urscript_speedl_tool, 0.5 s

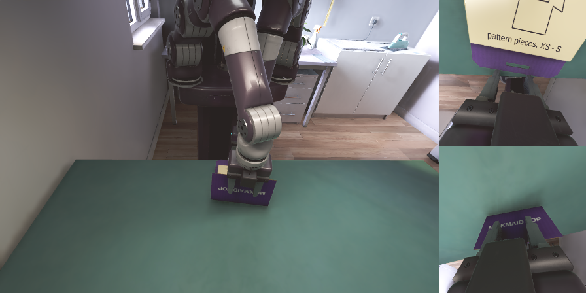R 89 426 339, 1 99 12, -99 0 11, 54. L 113 503 543, 1 100 8, -100 0 9, 53. Base. Camera 516, 4 64 76, 100 -6 0

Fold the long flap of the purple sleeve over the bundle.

speedl(in_tool([0.029, 0.004, 0.136, 0.06, 0.21, 0.03]), a=5) # right
rq_move(110) # right
speedl(in_tool([0.001, 0.000, 0.000, 0.00, 0.00, 0.00]), a=5) # left
rq_move(110) # left
set_base([0.000, 0.000, 0.000])
